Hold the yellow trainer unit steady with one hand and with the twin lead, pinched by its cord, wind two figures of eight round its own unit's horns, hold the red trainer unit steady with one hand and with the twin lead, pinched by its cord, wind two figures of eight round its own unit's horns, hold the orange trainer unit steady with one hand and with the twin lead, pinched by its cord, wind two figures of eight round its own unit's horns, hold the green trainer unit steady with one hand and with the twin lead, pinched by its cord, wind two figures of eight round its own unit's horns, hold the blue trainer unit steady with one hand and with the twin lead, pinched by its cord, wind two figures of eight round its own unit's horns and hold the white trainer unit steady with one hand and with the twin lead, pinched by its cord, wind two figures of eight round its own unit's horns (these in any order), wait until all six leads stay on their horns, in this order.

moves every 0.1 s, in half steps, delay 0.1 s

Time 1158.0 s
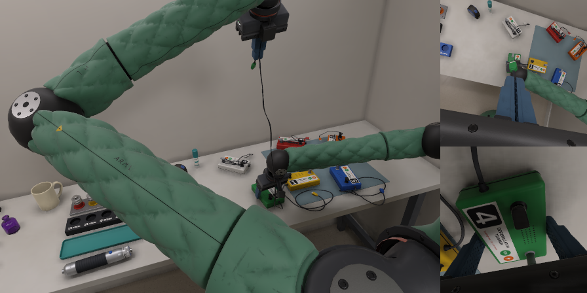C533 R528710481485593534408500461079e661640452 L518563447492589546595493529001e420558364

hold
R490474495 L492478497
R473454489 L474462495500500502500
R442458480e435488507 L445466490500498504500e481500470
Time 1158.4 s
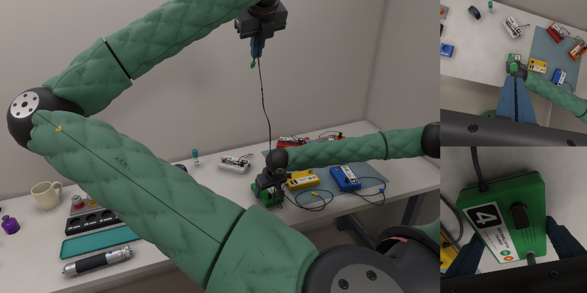C533 R526708481485593534408500461079e660640452 L516560447492589546595493529001e420557363

R418480472500502498500e409500503 L421484488500498504500e470512455
R403492464e394510497 L405492486500496504500
R401494466502502500500e394514491 L403494488500496504500
R405494468502504502500e399510488 L409492489500496504500
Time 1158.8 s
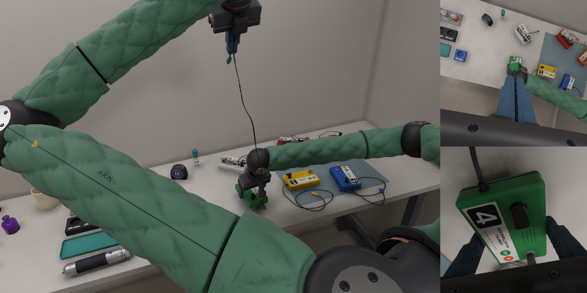C533 R509704475487593534408501462079e645639453 L499557445489589545595496531001e414558353

R405494468e395510483 L412492491499496506500
R407496468e394508479 L413494489499496506500
R411498469500502500500e396508475 L415494489499498506500
R424506472e408512473 L425504488500498504500
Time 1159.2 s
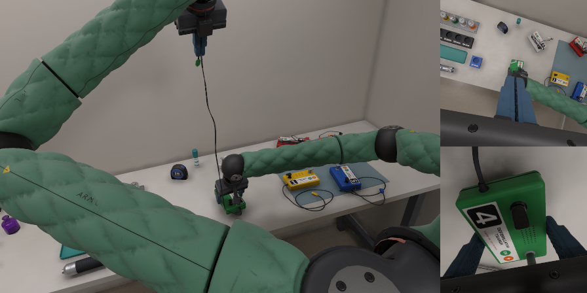C533 R490704470487593534407500463079e624640450 L481557444485588544594499533001e408562342

R440518476e426518472 L441514492
R467524487e454516479 L468518495500498502500
R490524495502500502523 L494518499
R502514498 L508510501
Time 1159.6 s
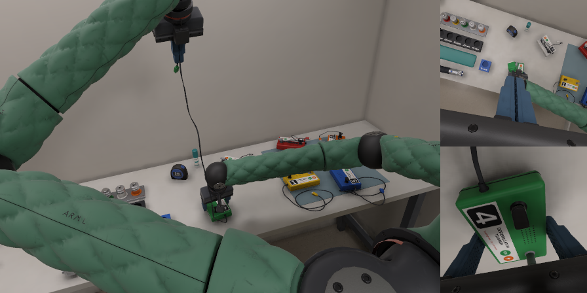C533 R477708465488593534407501464079e611642446 L467559443484588544594500534001e404565334

hold
hold
R502490498 L501496494
R500452498
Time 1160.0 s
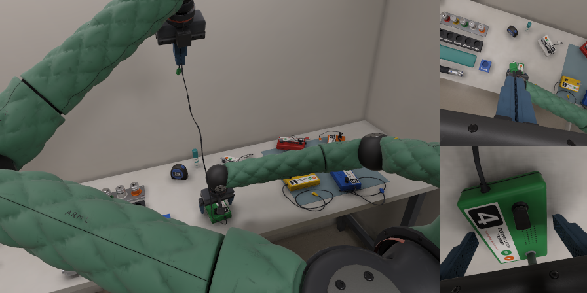C533 R477710465487593535407500464102e610643446 L468561443483588544594501535001e404566333

R502412500498502502488
R506408499493510507500e505472513
R510436499490516515474e515492508
R512460499486522521500
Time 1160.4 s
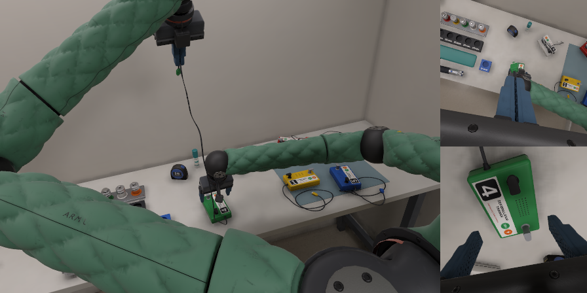C533 R477696465485593533405496469080e612638448 L468561443483588544594501535001e404566333

R514480499484524522486
R512486499481526524500
R510486499482526522486
R512484499482524522500 L502496498
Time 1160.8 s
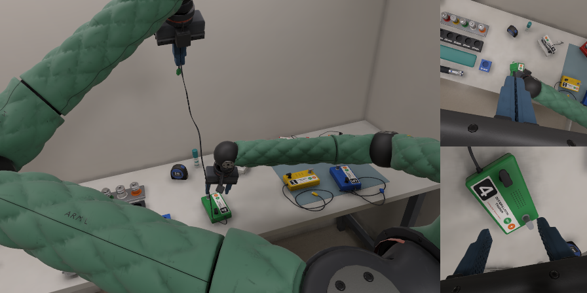C533 R479691466474593525404477488052e620643448 L468561443483588544594501535001e404566333

R512486497480524522486
R514486499480526522500e525532491
R514484499478526520486
R514482501478524520500
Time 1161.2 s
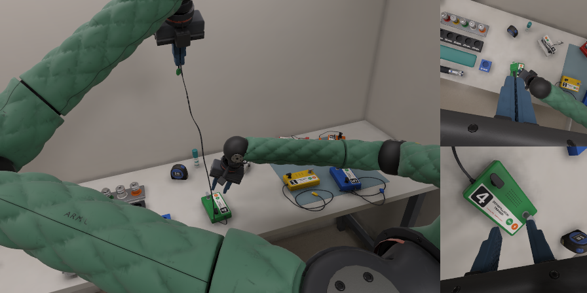C533 R481689465465592518407463507034e627650447 L468561443483588544594501535001e404566333

R514486499478524520488
R512484499476524520500
R512486499476524518493
R512486501476524518500
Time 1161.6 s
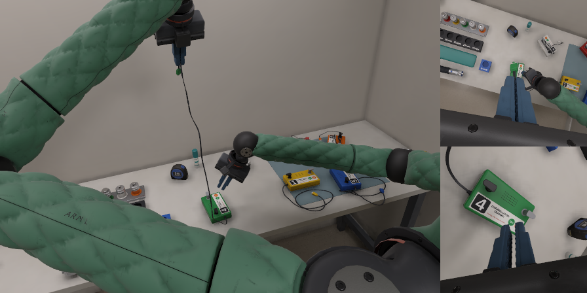C533 R484686466454588509418453533000e633657444 L468561443483588544594501535001e404566333

R512490499474522515500
R512494499472522515500
R510496499474524515500
R510498499472524515500e508532479
